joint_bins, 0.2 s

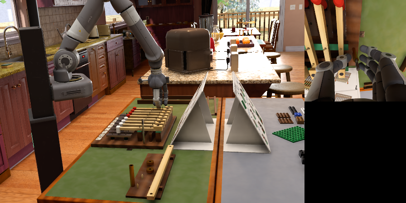R joints 15 29 -1 122 5 31 -91, 511 -96 94, 7 8 -99, 55 83 11, 23, tips 0 -24 176, 30 21 178, 0 23 178, -30 21 178. Torso joints 788. Base. Camera -164 -1785 627, 34 90 -27, 93 -37 -6

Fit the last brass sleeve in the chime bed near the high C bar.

128 128 128 128 128 128 128 40 128 128 128 128 128 128 128 128 128 128 128 128 128 128 128 128
